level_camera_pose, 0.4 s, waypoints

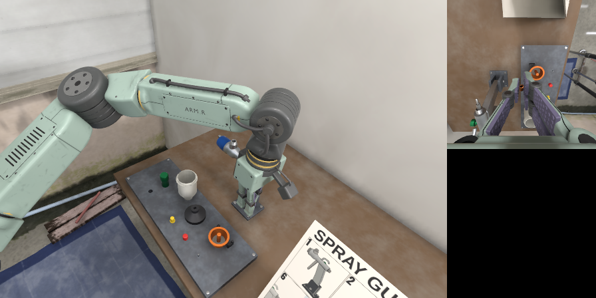R 81 472 349, -5 100 5, -78 -1 -63, 7. Base. Camera 1466, 3 67 74, 100 -5 0
R520618337495600505422499437007 B500500500

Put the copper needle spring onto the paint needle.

R536618344469587538422500437005
